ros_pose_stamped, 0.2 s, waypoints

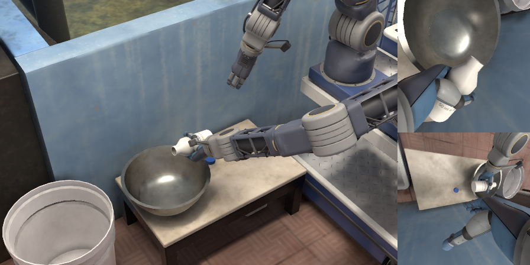R 458 -301 532, -41 -60 -68, 73 23 -64, 81, tips 13 -10 103, 18 89 104, 3 90 105, -11 90 102. L 678 -293 374, 2 -100 -1, -18 -1 98, 22, tips 13 -20 102, 17 -59 104, 3 -51 105, -11 -57 102. Camera 1274 732 1433, -40 -64 -66, -84 55 -2
right_pose: {position: {x: 0.4583, y: -0.3015, z: 0.5321}, orientation: {x: -0.478, y: -0.783, z: 0.397, w: 0.020}}
right_gripper: {position: 0.0806}
right_thumb: {thumb_x: 0.0125, thumb_y: -0.0103, thumb_z: 0.1033}
right_index: {index_x: 0.0178, index_y: 0.0890, index_z: 0.1043}
right_middle: {middle_x: 0.0033, middle_y: 0.0896, middle_z: 0.1053}
right_ring: {ring_x: -0.0106, ring_y: 0.0899, ring_z: 0.1022}
left_pose: {position: {x: 0.6776, y: -0.2930, z: 0.3738}, orientation: {x: 0.709, y: -0.056, z: 0.069, w: 0.700}}
left_gripper: {position: 0.0224}
left_thumb: {thumb_x: 0.0134, thumb_y: -0.0197, thumb_z: 0.1020}
left_index: {index_x: 0.0169, index_y: -0.0587, index_z: 0.1037}
left_middle: {middle_x: 0.0030, middle_y: -0.0507, middle_z: 0.1047}
left_ring: {ring_x: -0.0106, ring_y: -0.0571, ring_z: 0.1021}

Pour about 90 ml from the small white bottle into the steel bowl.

right_pose: {position: {x: 0.4582, y: -0.3015, z: 0.5321}, orientation: {x: -0.480, y: -0.782, z: 0.396, w: 0.023}}
left_pose: {position: {x: 0.6781, y: -0.2930, z: 0.3716}, orientation: {x: 0.708, y: -0.008, z: 0.021, w: 0.706}}
left_gripper: {position: 0.0074}
left_thumb: {thumb_x: 0.0165, thumb_y: -0.0517, thumb_z: 0.0910}
left_index: {index_x: 0.0167, index_y: -0.0411, index_z: 0.0995}
left_middle: {middle_x: 0.0037, middle_y: -0.0415, middle_z: 0.1002}
left_ring: {ring_x: -0.0103, ring_y: -0.0527, ring_z: 0.1013}
